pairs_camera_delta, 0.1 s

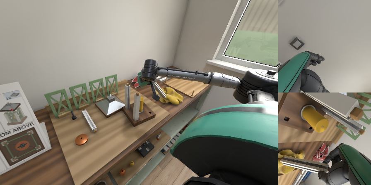R 73 -60 625, 57 -10 82, -78 25 57, 6, tips 15 33 124, 15 62 125, 6 45 63, -10 42 56, -22 42 51. L -502 -36 -14, 55 -45 70, 82 42 -37, 96, tips 15 12 123, 21 -106 124, 4 -106 125, -13 -107 122, -28 -104 102. Base. Head -44 30. Camera 498, 7 -83 -56

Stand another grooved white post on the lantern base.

R: position x=-8 y=-7 z=-3 rotation rx=+0.8 ry=+2.7 rz=+14.4 grip=-6 thumb thumb_x=+4 thumb_y=+29 thumb_z=-12 index index_x=+6 index_y=-30 index_z=-14 middle middle_x=+0 middle_y=+0 middle_z=+0 ring ring_x=+0 ring_y=+0 ring_z=+0 little little_x=+1 little_y=+0 little_z=+0 | L: position x=+0 y=+0 z=+0 | base forward=+0 left=+0 turn_left=+0.0 | head pan=+0.1 tilt=+0.0
